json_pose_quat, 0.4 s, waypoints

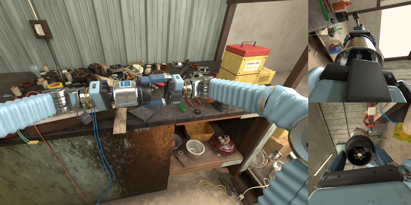R 444 -55 191, -1 100 0, 12 0 -99, 85. L 445 -16 191, 1 -100 0, -32 0 95, 20. Camera 59 -16 416, 81 -15 -57, -18 -98 0
{"right": {"position": [0.444, -0.055, 0.191], "rotation": [0.707, -0.705, -0.045, -0.042], "gripper": 0.085}, "left": {"position": [0.445, -0.016, 0.191], "rotation": [0.699, 0.696, -0.113, 0.118], "gripper": 0.020}}

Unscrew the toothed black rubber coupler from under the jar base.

{"right": {"position": [0.443, -0.050, 0.192], "rotation": [0.709, -0.703, -0.046, -0.040], "gripper": 0.045}, "left": {"position": [0.444, -0.021, 0.191], "rotation": [0.700, 0.695, -0.114, 0.118], "gripper": 0.000}}
